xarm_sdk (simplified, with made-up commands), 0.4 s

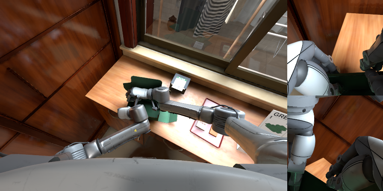R 539 111 88, 10 55 -83, 15 82 56, 0, tips 17 44 135, 25 55 136, 6 55 135, -12 55 131. L 483 123 36, 46 -10 -88, 9 -98 16, 5, tips 17 -41 132, 25 -59 133, 7 -65 135, -12 -65 129. Base. Head 2 58. Camera 122 2 815, 53 2 -85, 4 -100 0
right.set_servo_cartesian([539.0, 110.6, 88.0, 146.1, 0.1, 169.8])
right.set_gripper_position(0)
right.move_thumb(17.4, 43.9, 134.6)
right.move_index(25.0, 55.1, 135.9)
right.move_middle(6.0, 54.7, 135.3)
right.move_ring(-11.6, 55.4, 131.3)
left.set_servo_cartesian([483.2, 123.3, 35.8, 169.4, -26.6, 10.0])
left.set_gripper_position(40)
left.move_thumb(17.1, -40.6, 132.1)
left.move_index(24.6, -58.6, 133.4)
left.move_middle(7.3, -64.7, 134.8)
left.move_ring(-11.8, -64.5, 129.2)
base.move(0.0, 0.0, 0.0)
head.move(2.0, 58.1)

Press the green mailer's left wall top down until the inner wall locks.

right.set_servo_cartesian([538.5, 110.9, 86.5, 146.2, 0.1, 169.8])
right.move_thumb(17.8, 46.4, 132.4)
right.move_index(24.4, 52.7, 134.4)
right.move_middle(6.2, 53.7, 134.3)
right.move_ring(-11.6, 55.3, 131.3)
left.set_servo_cartesian([484.2, 123.5, 32.1, 169.1, -26.8, 9.9])
left.set_gripper_position(2)
left.move_thumb(11.6, -77.2, 112.0)
left.move_index(21.4, -41.2, 125.3)
left.move_middle(6.2, -52.4, 129.6)
left.move_ring(-10.0, -61.8, 128.9)
base.move(0.1, -0.1, 0.0)
